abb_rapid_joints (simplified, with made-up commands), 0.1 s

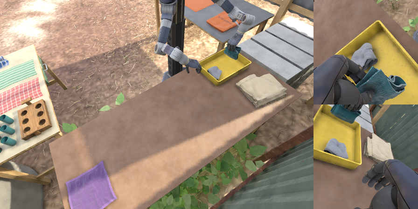R joints 47 51 -35 73 71 -101 -65, 523 -292 1037, 3 8 -100, 37 93 8, 49, tips 14 15 125, 21 79 126, 4 79 126, -13 79 122, -28 81 109. L joints 40 54 -62 86 70 -96 -54, 475 160 994, 0 23 -97, -2 97 23, 5, tips 16 -39 122, 21 -59 125, 4 -60 125, -13 -55 122, -27 -56 109. Torso joints 673. Base. Camera 1170 -907 1959, -50 21 -84, 52 85 -9
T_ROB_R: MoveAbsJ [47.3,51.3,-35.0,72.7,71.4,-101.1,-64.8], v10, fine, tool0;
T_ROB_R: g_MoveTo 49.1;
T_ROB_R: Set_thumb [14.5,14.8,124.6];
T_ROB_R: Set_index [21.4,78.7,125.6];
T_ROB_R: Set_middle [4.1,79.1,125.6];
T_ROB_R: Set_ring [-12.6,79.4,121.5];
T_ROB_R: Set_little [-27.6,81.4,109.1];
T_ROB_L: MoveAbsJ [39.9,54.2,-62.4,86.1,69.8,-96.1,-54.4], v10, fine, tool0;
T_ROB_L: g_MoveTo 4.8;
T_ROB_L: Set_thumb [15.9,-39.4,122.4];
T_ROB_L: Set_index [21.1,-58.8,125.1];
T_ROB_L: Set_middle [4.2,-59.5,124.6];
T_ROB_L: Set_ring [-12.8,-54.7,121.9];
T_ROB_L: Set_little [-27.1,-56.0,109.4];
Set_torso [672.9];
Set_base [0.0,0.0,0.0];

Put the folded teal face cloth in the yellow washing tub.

T_ROB_R: g_MoveTo 49.2;
T_ROB_R: Set_thumb [14.6,14.6,124.5];
T_ROB_R: Set_index [21.3,78.2,125.6];
T_ROB_R: Set_middle [4.1,78.6,125.6];
T_ROB_R: Set_ring [-12.6,78.8,121.6];
T_ROB_R: Set_little [-27.5,80.8,109.0];
T_ROB_L: MoveAbsJ [41.6,54.1,-62.5,85.5,69.9,-97.1,-56.8], v100, fine, tool0;
T_ROB_L: g_MoveTo 0.0;
T_ROB_L: Set_thumb [17.1,-53.1,117.2];
T_ROB_L: Set_index [20.4,-47.7,121.1];
T_ROB_L: Set_middle [4.7,-55.5,122.6];
T_ROB_L: Set_ring [-12.8,-54.5,121.8];
